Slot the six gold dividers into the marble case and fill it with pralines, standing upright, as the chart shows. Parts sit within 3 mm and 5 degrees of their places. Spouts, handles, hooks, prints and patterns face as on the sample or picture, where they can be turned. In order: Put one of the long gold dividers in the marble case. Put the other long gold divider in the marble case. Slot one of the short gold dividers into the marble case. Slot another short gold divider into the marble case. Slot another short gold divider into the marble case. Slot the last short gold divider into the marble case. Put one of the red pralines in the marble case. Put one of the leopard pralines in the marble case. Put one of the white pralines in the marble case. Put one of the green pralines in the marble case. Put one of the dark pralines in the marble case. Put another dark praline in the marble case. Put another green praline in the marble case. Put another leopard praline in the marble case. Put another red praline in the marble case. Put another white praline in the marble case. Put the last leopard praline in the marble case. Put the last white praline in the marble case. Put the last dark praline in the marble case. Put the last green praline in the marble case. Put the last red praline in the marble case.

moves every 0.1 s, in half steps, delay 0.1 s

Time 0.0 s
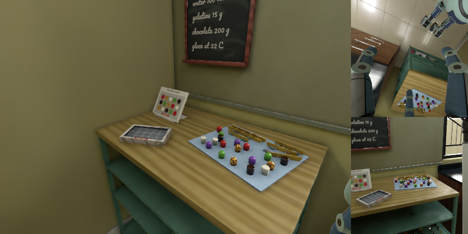C523 R535543260499600500440499580142t500418647i571541647m429541647e448475256

hold
B502502501
B508506503
B516512506
B523519508
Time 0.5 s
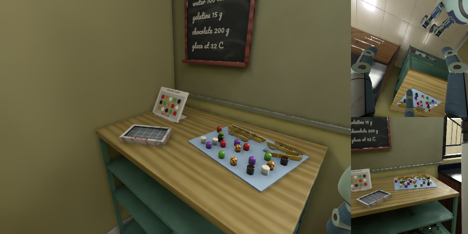C523 R535543263500600501440499580142t500418647i571541647m429541647e448475258

B530525510
B535529513
B540532515
B542534515
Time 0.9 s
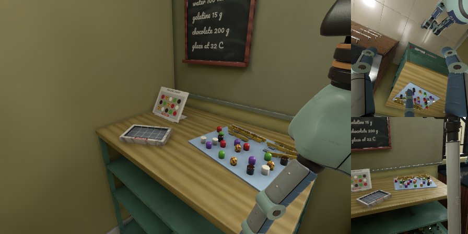C523 R539543284500600501437499578142t500418647i571541647m429541647e452475273

B543536516
B543535516
B542534515
B538531514
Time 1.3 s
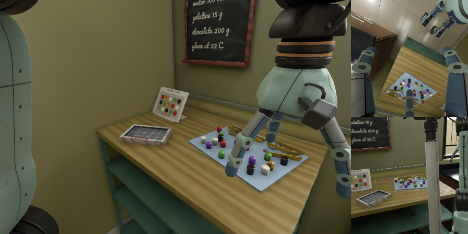C523 R543543313500600500434499575142t500418647i571541647m429541647e457475298

B533527512
B528523510
B521517508
B514511506
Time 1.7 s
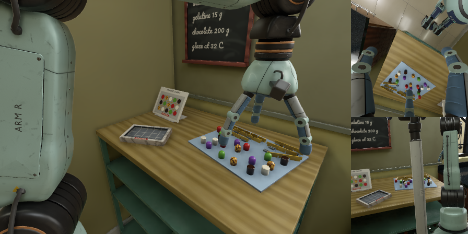C523 R545543335499600500431500572142t500418647i571541647m429541647e460475317

hold
hold
hold
hold
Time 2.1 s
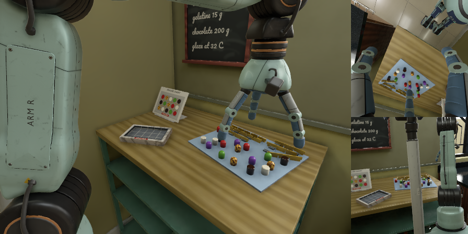C523 R546543338499600500430499572142t500418647i571541647m429541647e460475322

hold
hold
hold
R502502506500504500500t500503500i497498500m503498500
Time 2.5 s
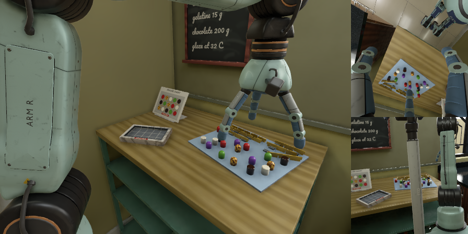C523 R546543338499600500430499572142t500418647i571541647m429541647e460475322

R506506515502508499500t500512500i490494500m510494500
R511510529502512496500i490494500m510494500
R515514538502518496500t500510499i491495499m509495499
R519518551502522496500t500507499i491495499m509495499
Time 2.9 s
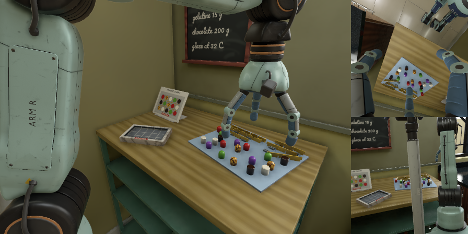C523 R548545344501600501438500578122t500431647i560534647m440534647e462475323

R521520558504526495500t500505500i490495500m510495500
R522522563507528495500t500505500i489494500m511494500
R524522562507530495500t500506500i489494500m511494500
R523522560507528495500t500508500i490494500m510494500
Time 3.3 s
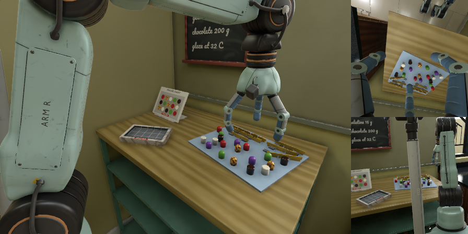C523 R552549355504600503453499588101t500437646i549528647m451528647e466476325

R521522561507528495500t500509500i490494500m510494500
R522522563507528495500t500509500i490494500m510494500
R522520563507528495500t500509500i490494500m510494500
R524520562507528495500t500508500i490494500m510494500
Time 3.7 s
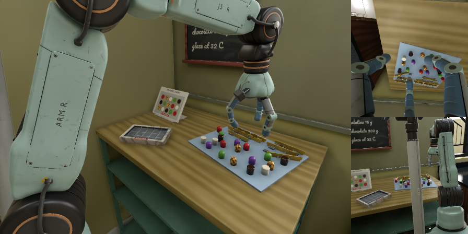C523 R557554369508599506473497596075t500448646i537521647m463521647e472479329

R524522562507528495500t500512500i490494500m510494500
R524522562508528497500t500512500i490494500m510494500
R521522561508528497500t500512500i490494500m510494500
R521522561509528496500t500512500i489494500m511494500
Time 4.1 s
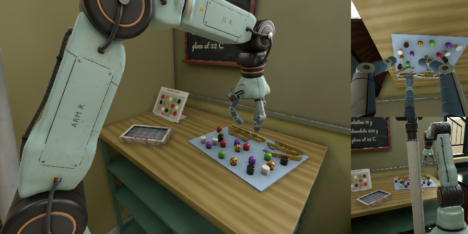C523 R562559383512599508494493600048t500462647i525515647m475515647e478483334

R521522561509528496500t500512500i494496500m506496500
R524520562509528496500t500512500i495497500m505497500
R524522562508528497500t500512500i497498500m503498500
R522522563509528499500t500505498i490494496m510494496
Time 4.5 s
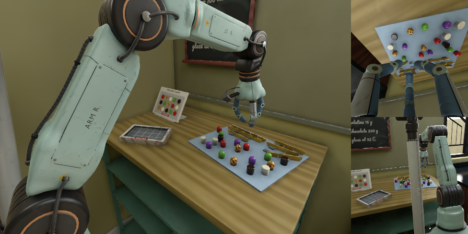C523 R566564396517598510515487598025t500477647i517510647m483510647e484487340

R522522563510528498500t500504500i498499500m502499500
R522522563510528498500t500507498i491495496m509495496
R521522561510528498500t500514494i485492491m515492491
R523522560510528498500t500500501i503502501m497502501
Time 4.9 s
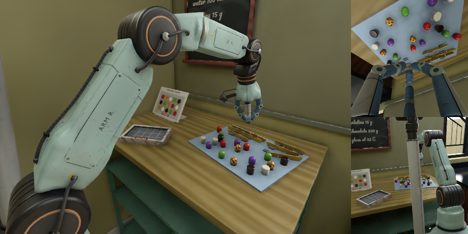C523 R571568410520597513536481591008t500485645i509505644m491505644e490494348

R523522560510528498500i508505504m492505504
R523524564510528498500
R522524563510526498500
R521526561510526498500
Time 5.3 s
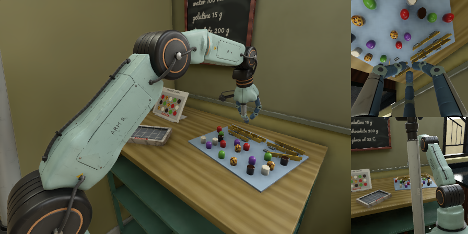C523 R576574426525596515556473579016t500483647i514508646m486508646e496506358

R524526562513528498500
R524530562513526498500
R522534563513526498500
R522540563512526499500
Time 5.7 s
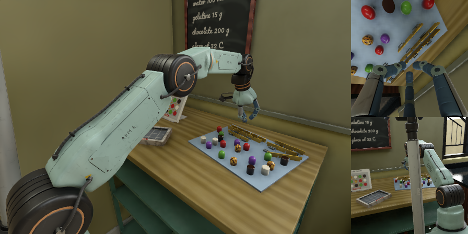C523 R581580437528594518569467565017t500483647i514508647m486508647e500516365

R521546558512524499500
R517548542509518499500
R511544526507512500500
R505532514
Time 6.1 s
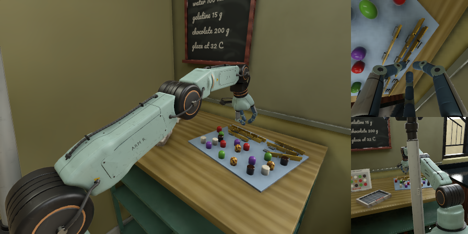C523 R585591449531593519579463550017t500483647i514508647m486508647e505538374

R503522505
R501512502
R500508500
hold
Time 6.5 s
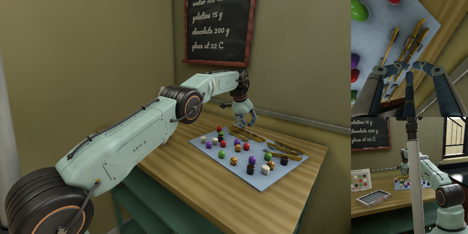C523 R585594449531593520579463549017t500483647i514508647m486508647e505539374

hold
hold
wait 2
R496510498498500501500
R490520497498500504500
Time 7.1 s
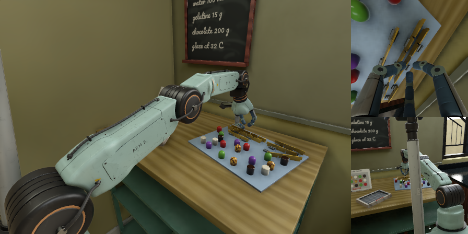C523 R585594449531593520579463549017t500483647i514508647m486508647e505538374

R493528497
R497530500498500501500
R500530500
R501526502
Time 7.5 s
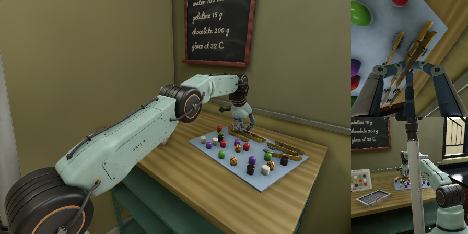C523 R584600449530594519579465550017t500483647i514508647m486508647e505539374

R500518500
R500510500
hold
hold
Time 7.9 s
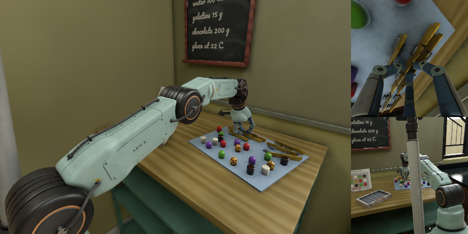C523 R584604449530594518579465550017t500483647i514508647m486508647e505539374

hold
hold
Rt500505500i496497500m504497500
hold
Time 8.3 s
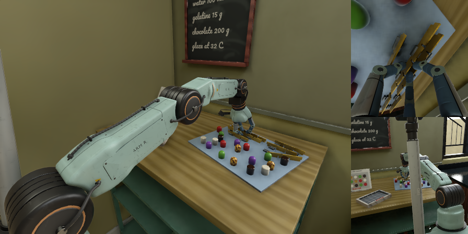C523 R584604449530594519579465550017t500483647i514508647m486508647e505539374

Rt500505500i495497500m505497500
Rt500505500i495498500m505498500
Rt500501500i495497500m505497500
Rt500500499i495497499m505497499
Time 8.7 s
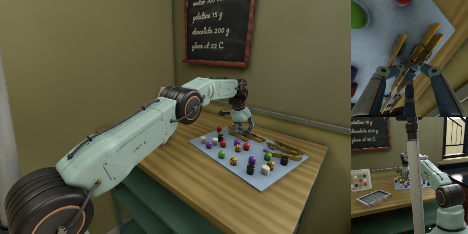C523 R584604449530594518579465550007t500488647i510506647m490506647e505539374

Rt500503499i498498499m502498499
Rt500508497i494496496m506496496
Rt500512495i489493493m511493493
Rt500514493i486492490m514492490
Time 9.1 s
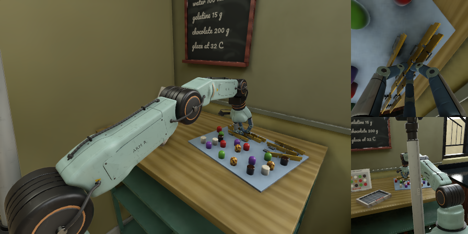C523 R584604449530594518579465550003t500488647i507505647m493505647e505539374

R500494500i487492491m513492491
R501482502
R501466502
R500450500
